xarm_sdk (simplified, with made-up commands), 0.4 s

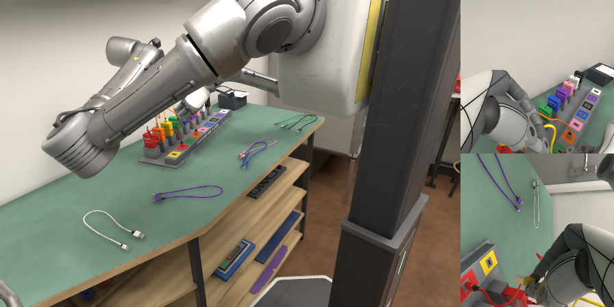R 580 71 979, 65 31 -69, -48 88 -5, 0, tips 17 41 134, 18 57 136, 7 49 68, -11 46 60. L 603 102 1086, -13 -56 -82, -97 23 0, 0, tips 19 -45 122, 20 -56 124, 7 -48 68, -11 -46 60. Base. Camera -247 642 1373, 63 -62 -48, -72 -69 -4
right.set_servo_cartesian([579.8, 70.9, 978.8, -175.8, 46.3, -148.5])
right.set_gripper_position(0)
right.move_thumb(17.0, 40.7, 133.5)
right.move_index(17.8, 57.3, 135.6)
right.move_middle(7.0, 48.8, 67.7)
right.move_ring(-10.6, 46.0, 60.3)
left.set_servo_cartesian([603.4, 101.5, 1086.2, 179.9, -35.4, -103.1])
left.set_gripper_position(0)
left.move_thumb(18.7, -44.5, 122.3)
left.move_index(20.0, -56.2, 123.7)
left.move_middle(7.0, -48.4, 67.7)
left.move_ring(-10.9, -46.3, 60.0)
base.move(0.0, 0.0, 0.0)

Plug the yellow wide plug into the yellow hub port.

right.set_servo_cartesian([565.8, 100.4, 913.0, -179.1, 48.1, -156.6])
right.move_thumb(21.0, 75.7, 115.5)
right.move_index(25.8, 20.0, 113.4)
right.move_middle(7.0, 48.1, 67.8)
right.move_ring(-10.6, 46.1, 60.2)
left.set_servo_cartesian([589.2, 125.6, 1019.8, 179.6, -35.4, -103.1])
left.move_thumb(22.6, -73.8, 104.9)
left.move_index(26.1, -29.8, 102.2)
left.move_middle(7.0, -48.2, 67.9)
left.move_ring(-10.9, -46.1, 60.3)
